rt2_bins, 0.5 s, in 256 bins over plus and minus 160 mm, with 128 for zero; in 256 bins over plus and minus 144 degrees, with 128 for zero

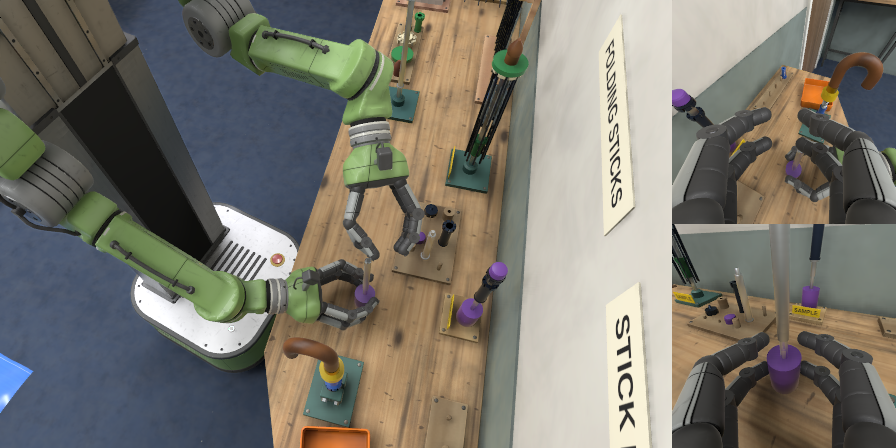R 519 -37 48, 76 58 -31, 61 -80 0, 29, tips 18 -23 147, 18 22 147, -18 23 146, -18 -23 147. L 540 -25 232, 52 -66 -54, -79 -62 -1, 27, tips 18 22 147, 18 -21 147, -18 -21 147, -18 22 147. Base. Camera 633 -322 832, -26 43 -87, 88 48 -2

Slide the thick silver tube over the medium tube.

0 128 128 128 128 128 128 196 128 128 128 128 128 128 128 128 128 128 128 128 132 156 123 129 129 134 200 128 128 128 128 128 128 128 128 128 128 128 128 128 128 128
